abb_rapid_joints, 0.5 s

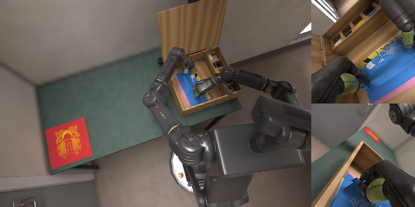R joints 52 23 -72 93 90 -56 -51, 382 63 74, -3 20 -98, -24 95 20, 0, tips 18 48 120, 22 59 125, 5 38 120, -12 48 122, -28 49 109. L joints 61 24 -62 67 77 -74 -44, 551 114 77, -5 20 -98, -20 96 21, 0, tips 13 -52 122, 22 -48 125, 2 -48 126, -12 -47 121, -28 -49 109. Torso joints 470. Base. Camera -19 337 1194, 32 -1 -95, -12 -99 -3
T_ROB_R: MoveAbsJ [51.6,23.2,-72.1,92.8,90.4,-56.4,-51.5], vmax, fine, tool0;
T_ROB_R: g_MoveTo 0.0;
T_ROB_R: Set_thumb [17.8,48.2,119.7];
T_ROB_R: Set_index [21.5,59.4,124.8];
T_ROB_R: Set_middle [5.0,38.0,120.1];
T_ROB_R: Set_ring [-12.2,47.6,121.8];
T_ROB_R: Set_little [-27.9,49.3,108.9];
T_ROB_L: MoveAbsJ [60.6,24.4,-62.1,67.2,77.4,-74.0,-44.4], vmax, fine, tool0;
T_ROB_L: g_MoveTo 0.0;
T_ROB_L: Set_thumb [13.3,-52.4,122.4];
T_ROB_L: Set_index [22.2,-48.3,125.1];
T_ROB_L: Set_middle [1.9,-48.3,125.6];
T_ROB_L: Set_ring [-12.5,-47.1,121.4];
T_ROB_L: Set_little [-28.0,-49.3,109.2];
Set_torso [469.8];
Set_base [0.0,0.0,0.0];

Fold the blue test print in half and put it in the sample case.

T_ROB_R: MoveAbsJ [51.7,23.3,-72.0,92.9,90.4,-56.5,-51.4], vmax, fine, tool0;
T_ROB_R: Set_thumb [19.3,67.6,108.7];
T_ROB_R: Set_index [20.1,42.0,117.6];
T_ROB_R: Set_middle [5.2,38.3,120.3];
T_ROB_R: Set_ring [-12.2,47.9,121.8];
T_ROB_R: Set_little [-27.8,49.3,108.9];
T_ROB_L: MoveAbsJ [60.7,24.3,-62.1,67.1,77.3,-74.0,-44.4], vmax, fine, tool0;
T_ROB_L: Set_thumb [19.4,-81.1,105.0];
T_ROB_L: Set_index [18.1,-29.1,115.4];
T_ROB_L: Set_middle [4.9,-38.6,119.9];
T_ROB_L: Set_ring [-12.5,-47.2,121.4];
T_ROB_L: Set_little [-27.9,-49.3,109.2];
Set_base [0.0,0.1,0.0];
